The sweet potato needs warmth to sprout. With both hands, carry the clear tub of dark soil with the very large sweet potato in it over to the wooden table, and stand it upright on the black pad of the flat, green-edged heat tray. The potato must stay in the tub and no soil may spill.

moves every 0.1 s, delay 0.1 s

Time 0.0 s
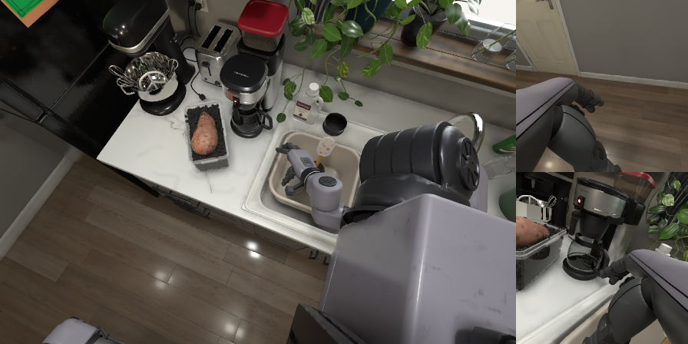C569 R518677324464592519493477597096t515488623i526605624m505606625r484606622l460602603e608621255 L371677176453588505483485597096t515512623i526395624m505394625r484394622l460398603e469644184 E432569

hold
B500501497
B500505490
B499510481
B498516471
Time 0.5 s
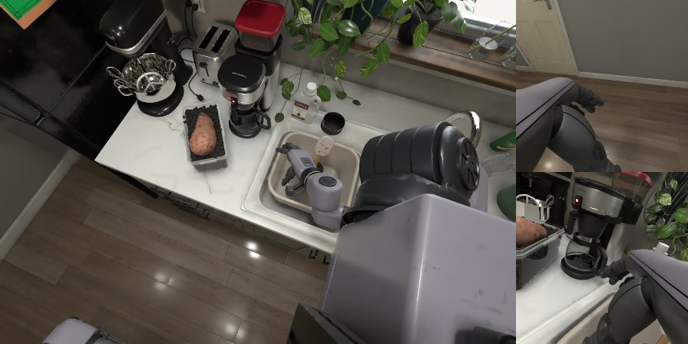C569 R518677324464592519493477597096t515488623i526605624m505606625r484606622l460602603e608621256 L371677176453588505483485597096t515512623i526395624m505394625r484394622l460398603e469644184 E432569

B498520462
B499524454
B499528445
B498532438
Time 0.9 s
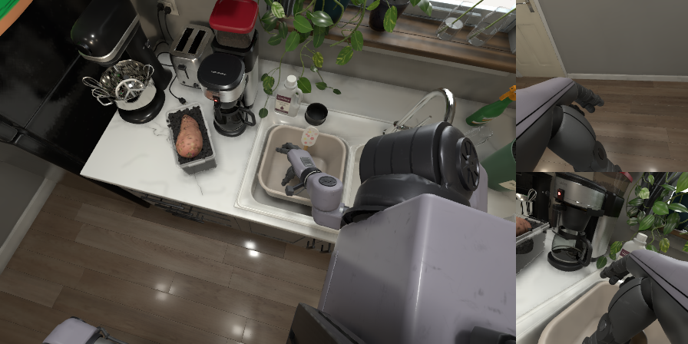C569 R518677324464592519493477597096t515488623i526605624m505606625r484606622l460602603e608621259 L371677176453588505483485597096t515512623i526395624m505394625r484394622l460398603e470644184 E432569

B498535434
B498538428
B499540424
B499541422
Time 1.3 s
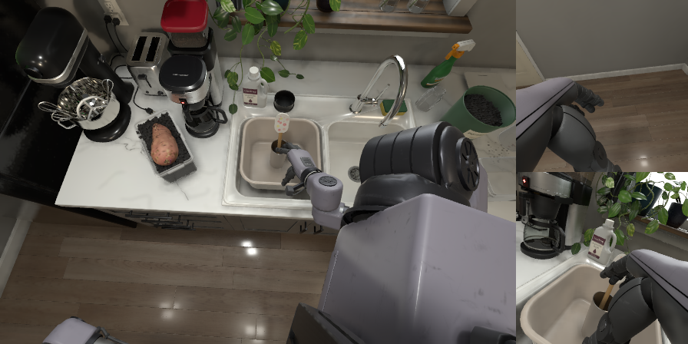C569 R518677324464592518493478597096t515488623i526605624m505606625r484606622l460602603e608621260 L371677176453588505483485597096t515512623i526395624m505394625r484394622l460398603e470644184 E432569

B499541422
B498542419
B498540421
B499539425
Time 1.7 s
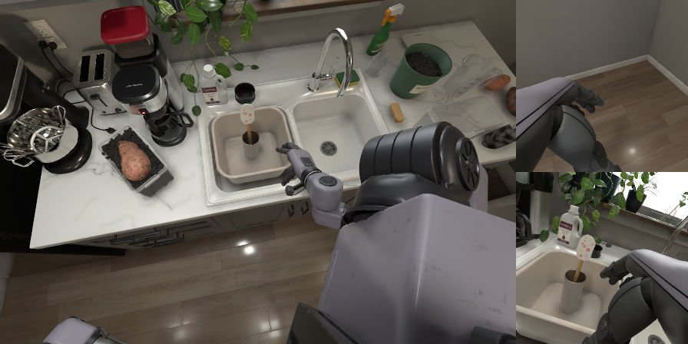C569 R518677324464592518493478597096t515488623i526605624m505606625r484606622l460602603e608621260 L371677176453588505483486597096t515512623i526395624m505394625r484394622l460398603e470643184 E432569

B499539426
B499536431
B498533436
B498530443
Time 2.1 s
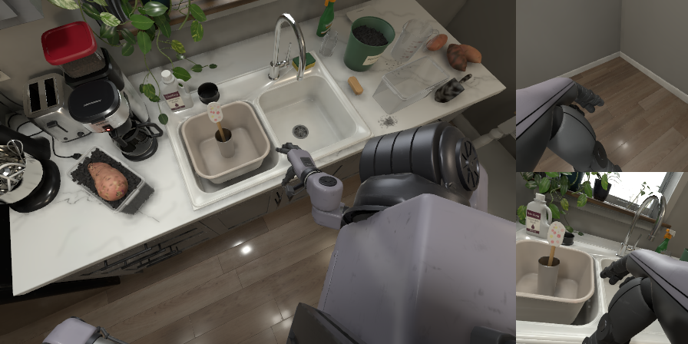C569 R518677324464591519493478597096t515488623i526605624m505606625r484606622l460602603e608621255 L371677176453588505483485597096t515512623i526395624m505394625r484394622l460398603e469644184 E432569

B498526450
B499521460
B499516468
B499512477
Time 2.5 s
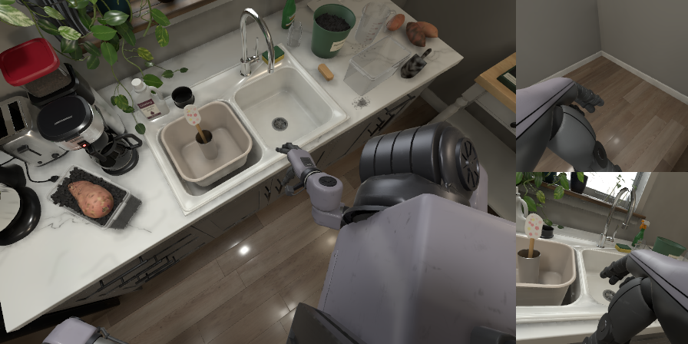C569 R518677324464591519493478597096t515488623i526605624m505606625r484606622l460602603e608621257 L371677176453588505483485597096t515512623i526395624m505394625r484394622l460398603e469644184 E432569

B499507487
hold
hold
B500500500 E500499
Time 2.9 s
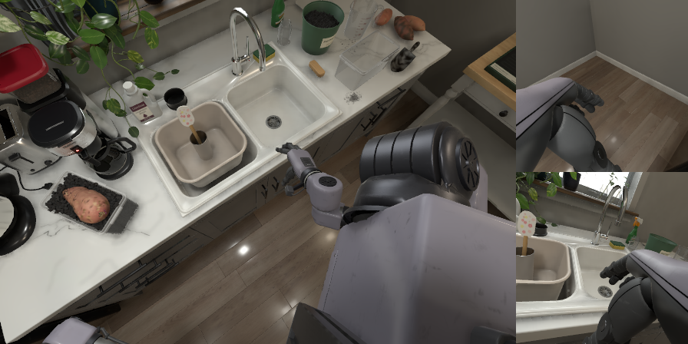C569 R518677324464592519493477597096t515488623i526605624m505606625r484606622l460602603e608621255 L371677176453588505483485597096t515512623i526395624m505394625r484394622l460398603e469644184 E432569

E494486
E482459
E467424
E455396
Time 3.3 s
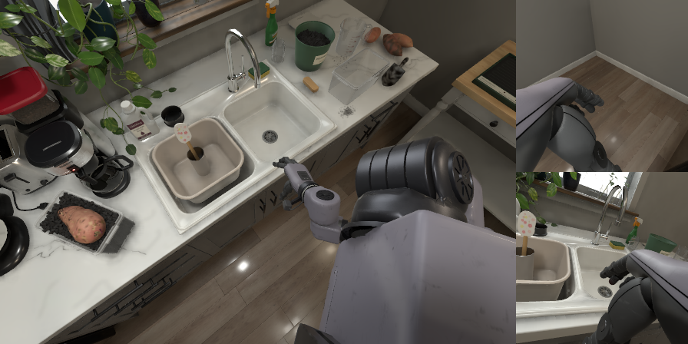C560 R513679322463592517487477597096t515488623i526605624m505606625r484606622l460602603e607624259 L375679166453588502477485596096t515512623i526395624m505394625r484394622l460398603e472646179 E428561

E449382
E451388
E461411
E476446
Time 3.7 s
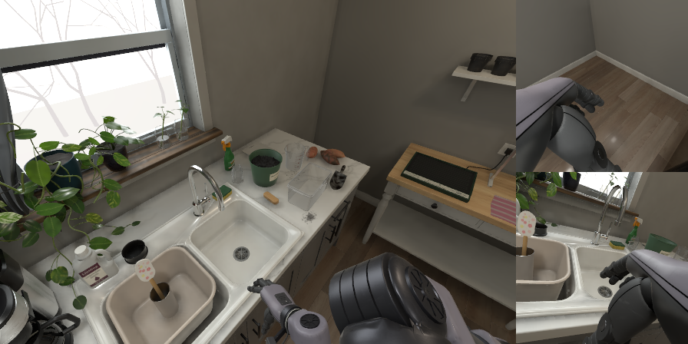C536 R496688318461592509470477593096t515488623i526605624m505606625r484606622l460602603e600632274 L390688139453588494460485590096t515512623i526395624m505394625r484394622l460398603e482655170 E417536

hold
hold
hold
hold
